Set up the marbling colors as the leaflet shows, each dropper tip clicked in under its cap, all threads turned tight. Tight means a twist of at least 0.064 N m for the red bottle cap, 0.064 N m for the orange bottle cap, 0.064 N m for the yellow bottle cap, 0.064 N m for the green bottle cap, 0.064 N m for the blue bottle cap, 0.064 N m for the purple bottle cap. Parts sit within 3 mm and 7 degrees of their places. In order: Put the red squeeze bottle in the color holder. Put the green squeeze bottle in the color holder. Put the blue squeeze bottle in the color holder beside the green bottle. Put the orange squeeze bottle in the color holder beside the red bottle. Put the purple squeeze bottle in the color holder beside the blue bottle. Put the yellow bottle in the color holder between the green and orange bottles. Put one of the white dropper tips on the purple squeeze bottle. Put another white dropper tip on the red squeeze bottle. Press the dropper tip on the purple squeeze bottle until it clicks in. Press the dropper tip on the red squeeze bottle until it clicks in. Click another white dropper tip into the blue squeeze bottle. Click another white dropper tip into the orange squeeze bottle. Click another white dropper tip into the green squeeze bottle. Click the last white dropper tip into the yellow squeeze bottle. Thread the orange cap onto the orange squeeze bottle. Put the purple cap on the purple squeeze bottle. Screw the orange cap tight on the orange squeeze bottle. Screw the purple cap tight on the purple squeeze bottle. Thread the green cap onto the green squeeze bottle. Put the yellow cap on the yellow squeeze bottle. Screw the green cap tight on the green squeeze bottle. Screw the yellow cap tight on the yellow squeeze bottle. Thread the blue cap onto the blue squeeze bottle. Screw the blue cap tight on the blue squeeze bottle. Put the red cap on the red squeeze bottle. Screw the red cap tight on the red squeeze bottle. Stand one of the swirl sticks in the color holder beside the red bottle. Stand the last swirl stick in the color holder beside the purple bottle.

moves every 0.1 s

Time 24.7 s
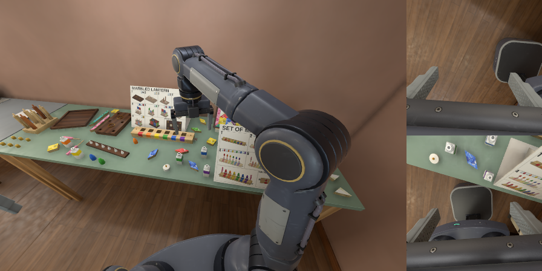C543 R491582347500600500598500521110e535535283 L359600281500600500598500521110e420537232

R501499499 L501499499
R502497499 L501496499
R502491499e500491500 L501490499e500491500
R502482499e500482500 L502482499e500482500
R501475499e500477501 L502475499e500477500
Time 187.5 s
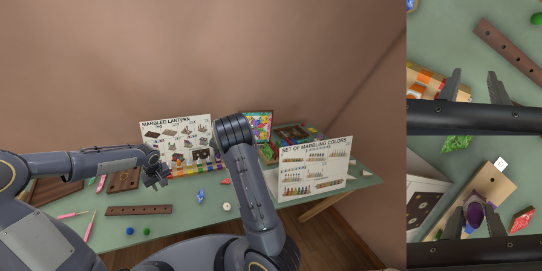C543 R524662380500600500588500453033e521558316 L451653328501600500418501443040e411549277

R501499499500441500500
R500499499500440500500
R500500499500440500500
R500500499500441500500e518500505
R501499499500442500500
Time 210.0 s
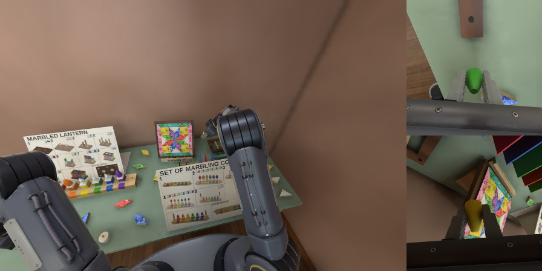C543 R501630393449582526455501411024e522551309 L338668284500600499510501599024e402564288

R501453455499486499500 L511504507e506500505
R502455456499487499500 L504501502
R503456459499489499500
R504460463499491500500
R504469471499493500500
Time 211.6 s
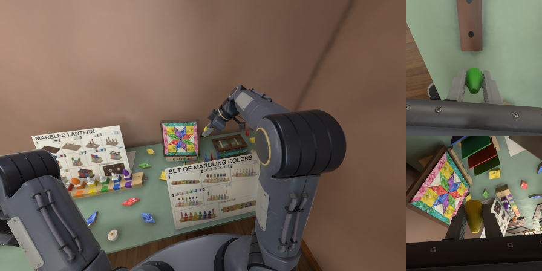C543 R502604369445582513476499403024e537536286 L340668285500600500510500599024e405564290

B500551501
B500557500
B500563500
B500568501
B500569501
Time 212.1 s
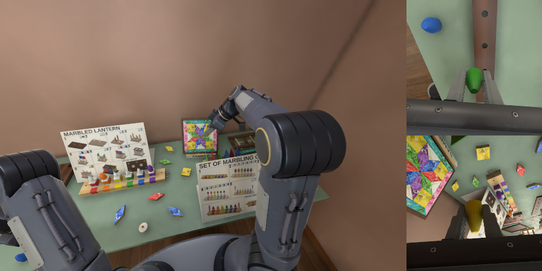C543 R502604369445582513476500403024e539536286 L340668285500600500510500599024e407564290

B500570501
B500571500
B500568500
B500563501
B500557501
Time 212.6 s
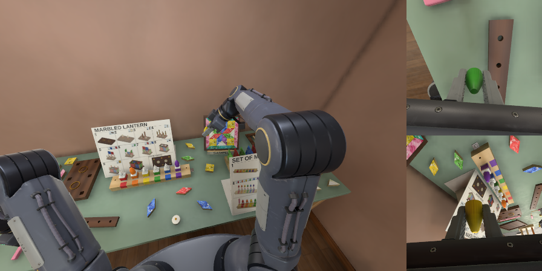C543 R502604369445582513476500403024e539536286 L340669285500600500510500599024e407564290

B500551500
B500544500
B500534501
B500525501
B500515500
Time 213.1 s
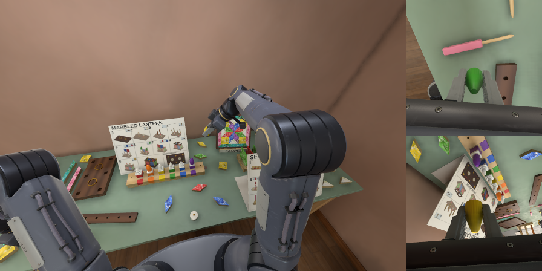C543 R503604369445582513476500403024e537536286 L341669285500600500510500599024e405564290

hold
hold
hold
hold
hold
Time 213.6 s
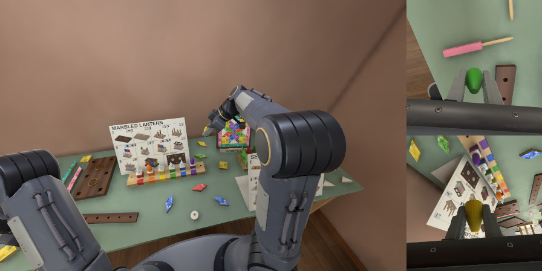C543 R502604369445582513476500403024e535536285 L340668285500600500510500599024e403564290

hold
hold
L511494506
L522489514
L535483523500498500500
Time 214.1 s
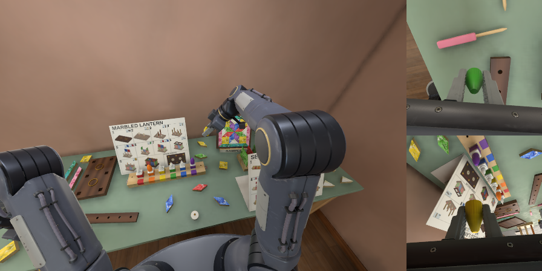C543 R502604369445582513476500403024e535536285 L344666288500600500510500599024e407561290

L544481528500496500500
L551481530500492500500e548482508
L553482530500487500500
L554485530500483499500
L556487530500479499500
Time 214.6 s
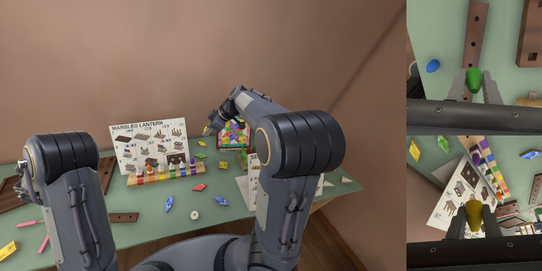C543 R502604369445582513476499403024e535536285 L369658304500600500492500600024e432552292

L556489529500476500500e556500508
L557491528500473500500e558506508
L557493528500470499500e558510506
L559494527500467499500e559513504
L558495527500465499500e558517501
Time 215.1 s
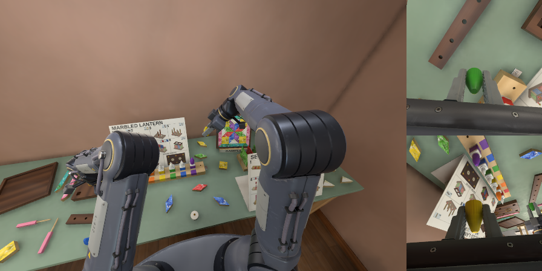C543 R502604369445582513476499403024e535536285 L402653321500600500439500579024e463555295

L558497526500463500500
L557498527500463500500
L558497529500462500500
L556498531500463499500
L553498533500464499500e536528497
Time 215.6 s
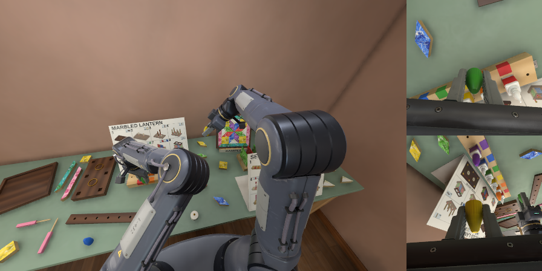C543 R502604369445582513476500403024e535536285 L432651336500600499403500524024e490566292

L552499537500464499500e530530500
L547500541501467500500e521528503
L539501544501472500500e509525510
L529501544500477499500e499521516
L516502537500485499500e492516518
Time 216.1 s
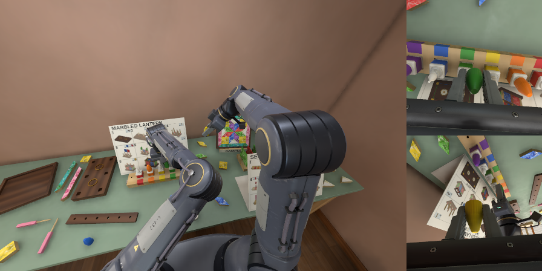C543 R502604369445582513476500403024e534536285 L453652358500600499404500473024e499581295

L507502527501492499500
L501500514
hold
hold
hold
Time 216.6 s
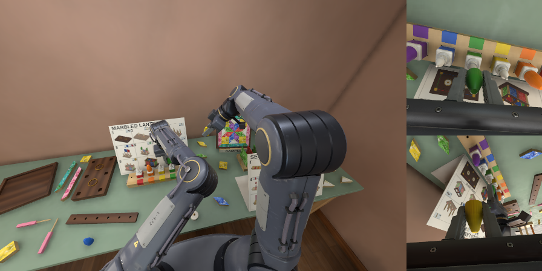C543 R502604369445582513476499403024e535536285 L454652364501600500405500469024e497583299

L499500499500499500500
hold
L500503500500497500500
L502509500500492500500
L502513500501491500500
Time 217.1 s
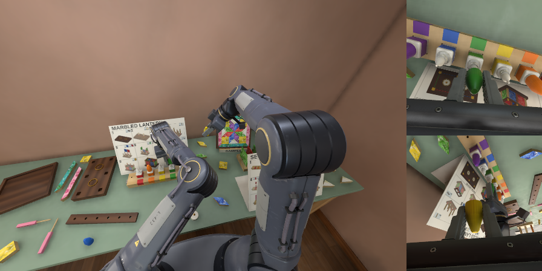C543 R502604369445582513476499403024e535536285 L455654364501600500407500464024e497584299

L500514499
L499511499
L499508499500500500500
L500506499
L500505499
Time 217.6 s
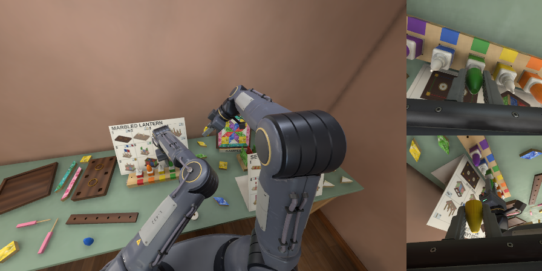C543 R502604369445582513476499403024e535536285 L455660364500600500409501460024e498587300

L499504499
L499503499
L499503499
hold
hold
hold
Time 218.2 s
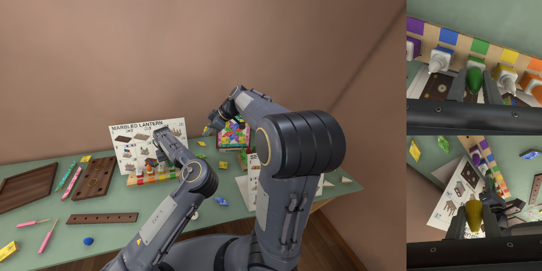C543 R502604369445582513476499403024e534536285 L455662364500600500409500460024e497588300

L499501499500524500500e499500501
L499501499500548500500
L499501499501560500500e494490500
L499501499501562500500
L499501499501563500500e491488500
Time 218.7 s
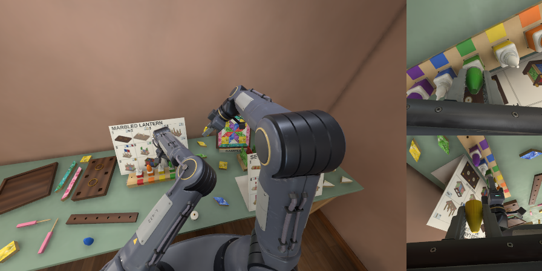C543 R502604369445582513476499403024e534536285 L455662364500600500411500545024e496584300

L499501499500562500500
L499501499500560500500e490488501
L499501499500561500500
L499501499501561500500e489488501
L499501500501561500500
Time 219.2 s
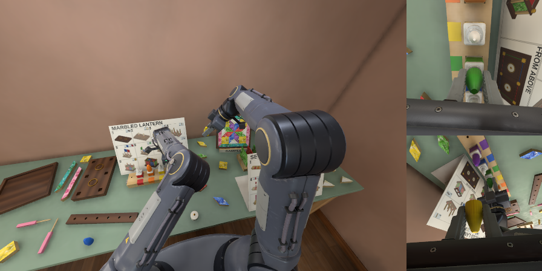C543 R502604369445582513476499403024e534536285 L455662364500600500488500599024e490577300

L499501500501562500500
L499501500501562500500e485487501
L499501500501562500500
L500501500501561500500
L500501500501561500500e483489501
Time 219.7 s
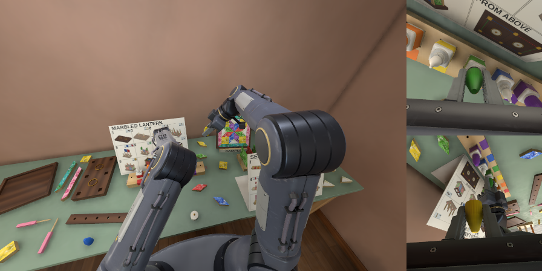C543 R502604369445582513476499403024e534536285 L455662364500600500588500547024e482569300

L500501500501562500500
L500501499501562500500
L500501499501561500500e481489501
L500501499501562500500
L500501499501560500500
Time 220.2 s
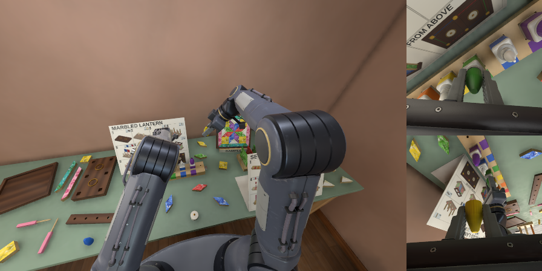C543 R502604369445582513476499403024e534536285 L455662364500600500581500441024e473563299

L500501499500560500500e480493502
L500501499500561500500
L500501499501562500500
L499501499501561500500e478495501
L499501499501562500500
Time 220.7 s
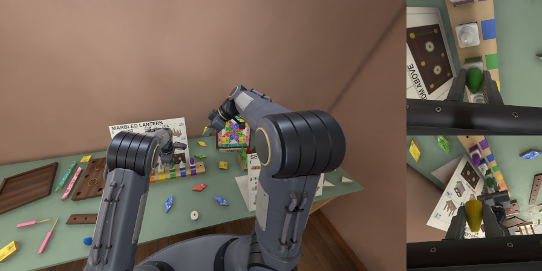C543 R502604369445582513476499403024e535536285 L455662364500600500495500400024e462559300

L499501499501560500500
L499501499501561500500e478498502
L499501499501560500500
L499501499501560500500
L499501499500557500500
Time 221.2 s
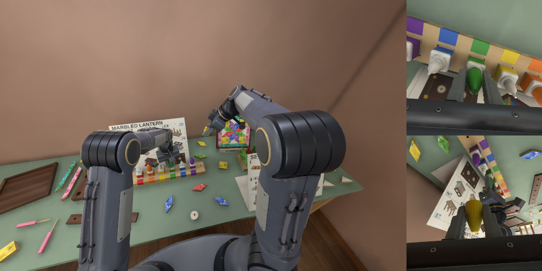C543 R502604369445582513476499403024e535536285 L455663364500600500405500468024e450558300

L499501499500539500500e476503503
L499500499500519500500
L499500499500506500500
hold
hold
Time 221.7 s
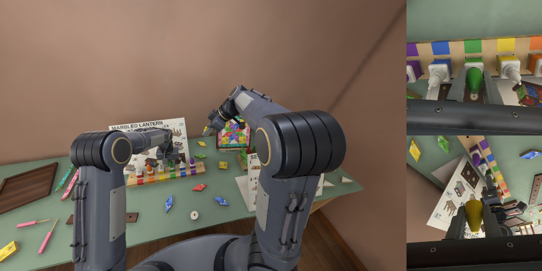C543 R502604369445582513476499403024e535536285 L455663364500600500400500495024e443558301

L499500499501500500510
L499500499501500500509
L500500499500500500500
hold
hold
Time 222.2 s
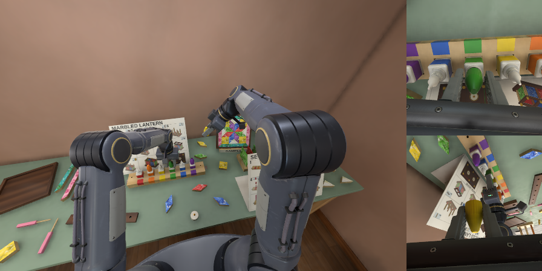C543 R502604369445582513476499403024e535536285 L455663364500600500400500495033e443558301

hold
L500499499500496500500e496502501
L500499499500477500500e496502501
L499500499500457500500
L500499499500445500500
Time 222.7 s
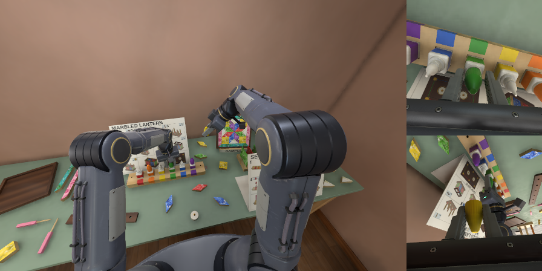C543 R502604369445582513476499403024e535536285 L455663364500600500411500455033e443558301

L501499499500443500500
L501499499500443500500e522500499
L500500499500442500500
L500499499500442500500
L500499499500443500500
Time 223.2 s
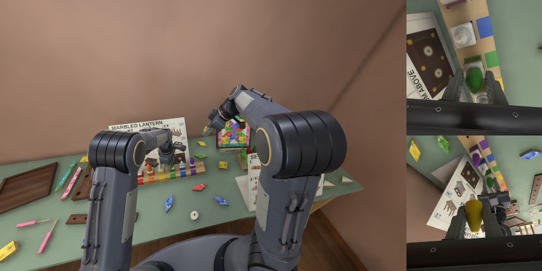C543 R502604369445582513476499403024e535536285 L455662364500600501494501400033e453558300

L500500498499444500500e522503501
L500500498499443500500
L500499499500443500500
L499499499500444500500e522507500
L499499499500443500500
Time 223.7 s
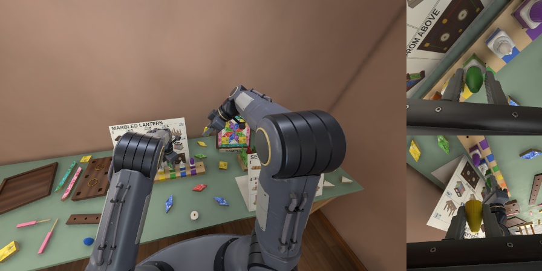C543 R502604369445582513476499403024e535536285 L455663364500600500583500444033e465560299

L500499499500443500500
L500500499499444500500
L500500499499443500500e521511501
L500499499500443500500
L500499499500443500500
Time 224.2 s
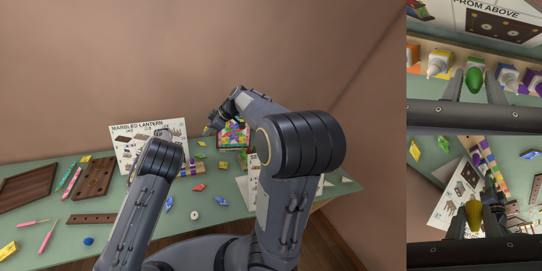C543 R502604369445582513476499403024e534536285 L455662364500600500591500542033e475564299

L500499499500444500500e518513501
L499500499500443500500
L500499499500444500500
L499499499500443500500e517514501
L500499499500442500500
